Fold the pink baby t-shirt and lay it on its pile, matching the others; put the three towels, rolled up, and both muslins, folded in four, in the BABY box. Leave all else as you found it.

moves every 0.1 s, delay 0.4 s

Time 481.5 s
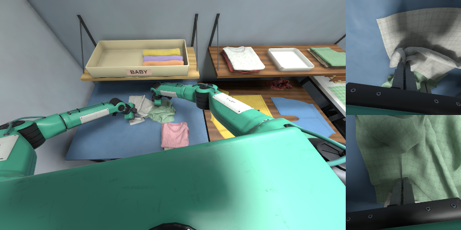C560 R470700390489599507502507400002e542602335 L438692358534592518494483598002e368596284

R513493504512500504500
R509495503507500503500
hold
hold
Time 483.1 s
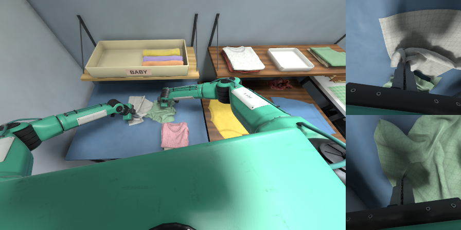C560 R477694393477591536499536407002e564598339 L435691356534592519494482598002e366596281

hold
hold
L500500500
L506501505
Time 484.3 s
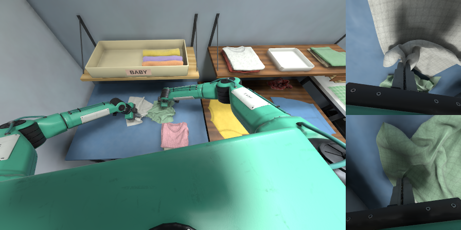C560 R478694393478591536498537407002e563598338 L438692358534592518494483598002e368596284

R498508500499501495500 L506512505498500506500
R496510499498501495500 L507515506497500508500
R496509498498501496500 L506513505498500507500
R497505498499500497500 L504508502499500504500
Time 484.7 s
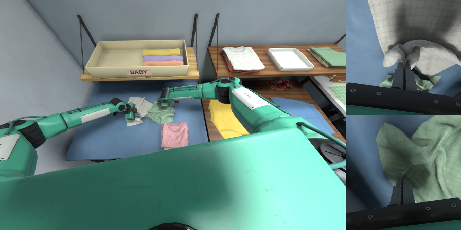C560 R478695393478591536498537407002e564598339 L438692359533593518494483598002e368596284

hold
hold
hold
hold
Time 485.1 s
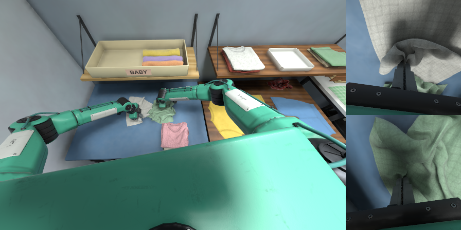C560 R476699393485593534500534406002e556600337 L440699361524596515496486599002e375599290

hold
L501498500
L502498500
hold
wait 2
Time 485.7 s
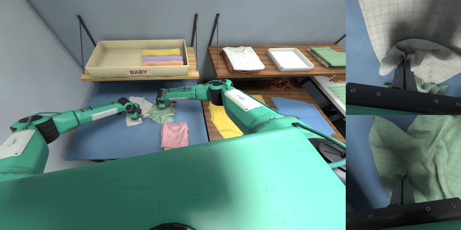C560 R476699393486593534500534406002e555600337 L440699361524596515496486599002e376599290

R501498499500500500528 L500499499500500500528
hold
hold
hold
R501501498 L501498500
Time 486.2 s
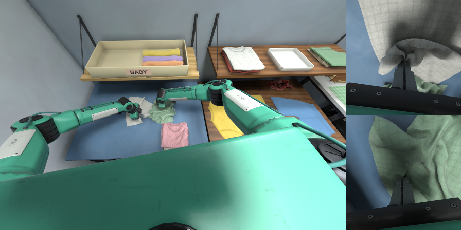C560 R476699393486593534500534406002e555600337 L440699362524596515496486599002e376599291

R501500498 L501497499
R502495497e500496502 L500493499
R502488496e504492505 L498486499
R503481495e508490506 L497480499
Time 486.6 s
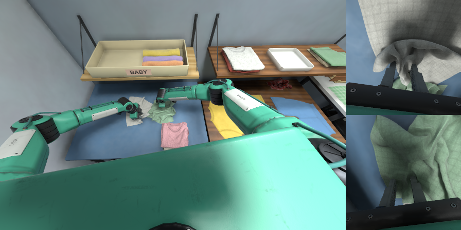C560 R476698393486593534500534406029e555600338 L440699362524596515496486599030e376599291

R505477493e512488506 L495477498
R506477492 L493478499500500501500
R506480492501500500500 L492482500501501501500
R507483493 L491486501502502502500
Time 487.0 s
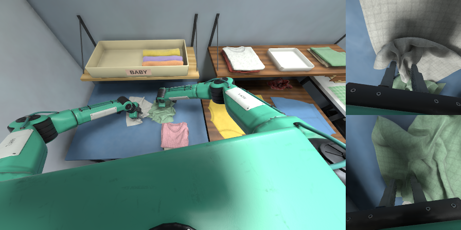C560 R476696392486593534500534406030e557598339 L440696362524596515496486599030e375597290

R509484493502500499500 L489487501504504503500
R510484492503501499500 L487488502505506504500
R512485491503501498500 L486489503507508505500
R513486491504500498500 L485490504508509506500e493489498
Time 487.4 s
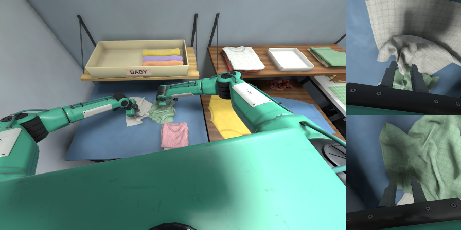C560 R478687390486593534500535406030e563592341 L437687362523596515497485599030e370593289

R515487492505501498500 L483491505509509508500
R515488492505501498500 L482493506509511509500
R517489491505501497500 L480495506510512510500
R513492492504501498500 L484496505508509508500
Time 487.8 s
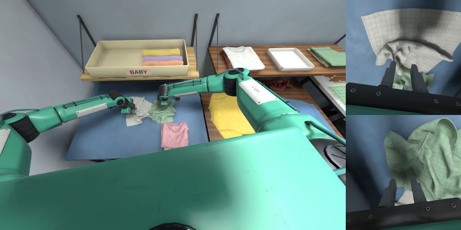C560 R482680386488592538500538408030e569589342 L431682363520596521506478597030e366589287

R506496496 L493498502504504504500
R502499499 L499499500
hold
hold
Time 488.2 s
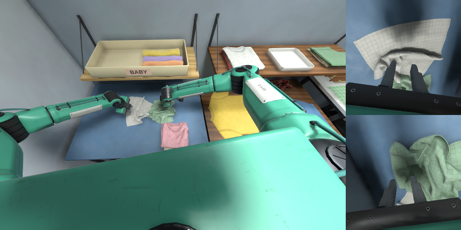C560 R488675383491589545500545411030e576586343 L422679366511594532525466591030e363585285

hold
hold
L501499498
hold
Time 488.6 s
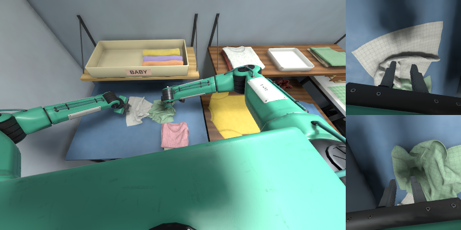C560 R490674382492588546500547412030e577586342 L421679367509593535530464588030e362584284

hold
hold
R510511508497500498536e496499501
R519522518493500496500
R520524521491501496500
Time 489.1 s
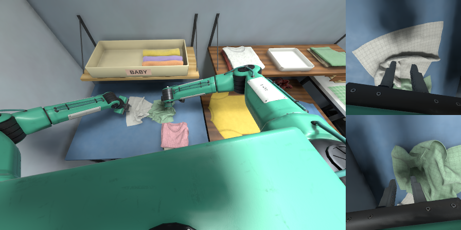C560 R490674382492588546500547412030e577586343 L421679367509593535530464588030e362584284

R517523518491501497500
R514522514491500497500
R510522512491500498500
R506520511491500499500
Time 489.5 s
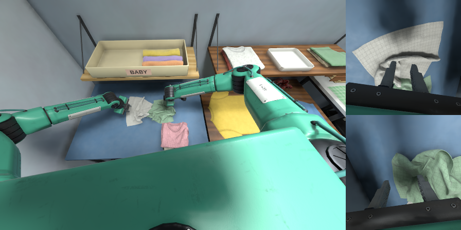C560 R495681388496591540502540409066e577586343 L421679367509593535530464588030e362584284

R504520509491500500500
R503519507491500500500
R502516505492500500500
R501509502
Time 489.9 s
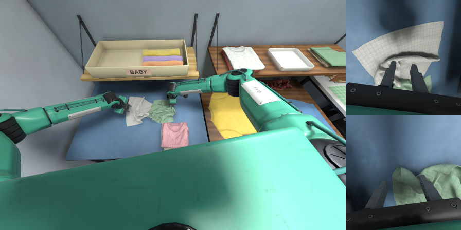C560 R500691394499596527503527404066e572590342 L421679366509593535530464588030e362584284

R501502500499500500500
hold
hold
hold
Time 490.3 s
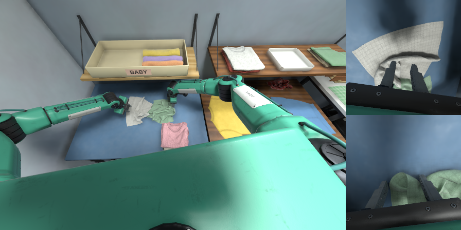C560 R501699397499599514503514401066e565596340 L421679366509593535530464588030e362584284

R501501499500500500492
hold
R501501499501500500492
R501502499
R502502499501500500492
